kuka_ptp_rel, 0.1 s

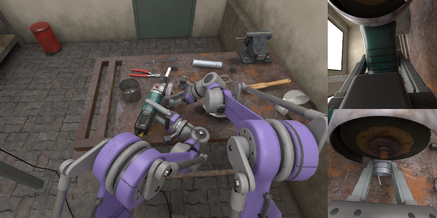R joints 6 26 118 46 74 95, 548 -71 20, 24 66 -71, 94 -35 0, 35. L joints -42 35 142 -97 92 2, 468 29 94, 65 76 3, -3 7 -100, 60. Torso joints 279. Camera 32 -5 665, 59 -4 -80, -7 -100 0

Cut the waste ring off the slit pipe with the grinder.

R: GRIP(0.4)
L: GRIP(50.0)
